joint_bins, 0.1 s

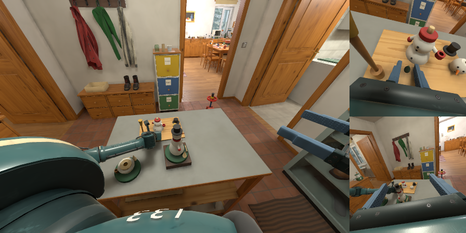R joints 19 49 -3 138 -96 45 -6, 409 -123 418, 54 84 -7, 84 -55 -2, 110. L joints 17 49 -43 95 -8 -60 -95, 527 407 30, 70 43 -57, 52 -85 0, 32. Torso joints 473. Base. Camera 106 39 593, 70 35 -62, 45 -89 0

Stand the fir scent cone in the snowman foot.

128 128 128 128 128 128 128 255 128 128 128 128 128 128 128 30 128 128 128 128
